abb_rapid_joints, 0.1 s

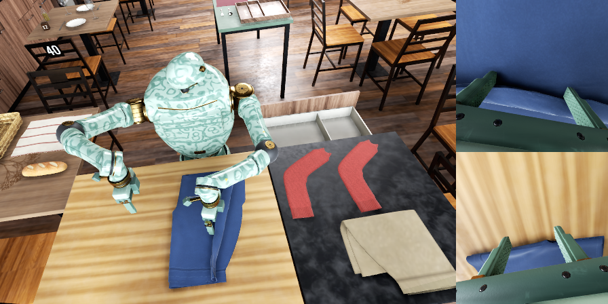R joints 135 38 -102 90 -108 117 -79, 578 -210 963, 0 0 -100, -100 1 0, 70. L joints 99 15 -74 78 122 -127 -1, 606 61 820, 0 0 -100, -96 27 0, 110. Torso joints 147. Base. Camera 1152 144 1780, -68 0 -74, 10 99 -9
T_ROB_R: MoveAbsJ [135.4,38.3,-101.7,89.5,-108.4,116.9,-78.6], vmax, fine, tool0;
T_ROB_R: g_MoveTo 69.9;
T_ROB_L: MoveAbsJ [99.0,14.6,-73.6,77.5,122.5,-126.7,-0.5], vmax, fine, tool0;
T_ROB_L: g_MoveTo 110.0;
Set_torso [147.4];
Set_base [0.0,0.0,0.0];

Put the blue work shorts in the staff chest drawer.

T_ROB_L: MoveAbsJ [98.9,16.1,-73.3,78.0,122.6,-127.0,-1.4], vmax, fine, tool0;
Set_base [0.0,0.1,0.0];
